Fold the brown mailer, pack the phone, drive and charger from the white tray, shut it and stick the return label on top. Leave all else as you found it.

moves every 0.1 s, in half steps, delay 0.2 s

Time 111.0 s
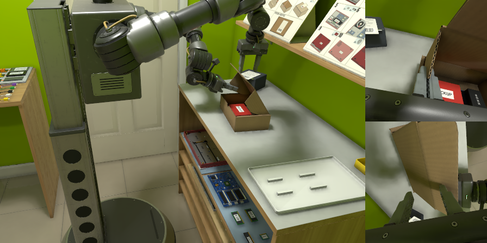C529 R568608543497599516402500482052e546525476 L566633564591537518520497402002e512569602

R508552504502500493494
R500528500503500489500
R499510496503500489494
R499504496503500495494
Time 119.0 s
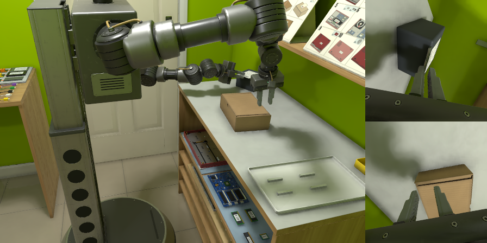C529 R584625511511598519402514485032e555533445 L583636619588529538522405522002e460632608

hold
hold
hold
hold
hold
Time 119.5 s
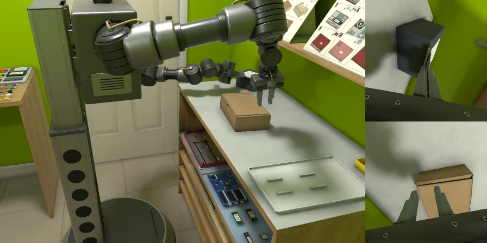C529 R584625511511598519402514485032e555533445 L583636619588529538522405522001e460632608

L497496499
L489472491
L479442481
L475424474
L478428476
L484454484
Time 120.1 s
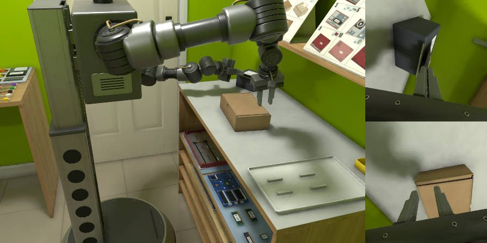C529 R584625511511598519402514485032e555533445 L581629616588529538522405522001e460631609

hold
L500498500
hold
hold
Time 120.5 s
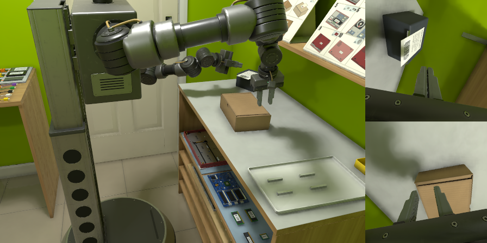C529 R584625511511598519402514485032e555533445 L578621614588529538522405522001e461631610

L497530505500500500527
L495562510
L492582515
L494576514
